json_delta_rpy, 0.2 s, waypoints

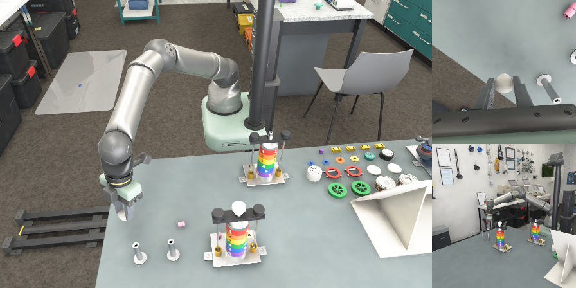R 396 595 77, 9 11 -99, -76 64 0, 30. Camera 188 1133 789, -7 -74 -66, -100 10 0

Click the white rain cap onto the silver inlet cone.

{"arm": {"position": {"x": -46.1, "y": -16.7, "z": 22.1}, "rotation": {"roll": -0.1, "pitch": 0.2, "yaw": 0.0}, "grip": 0.00}}
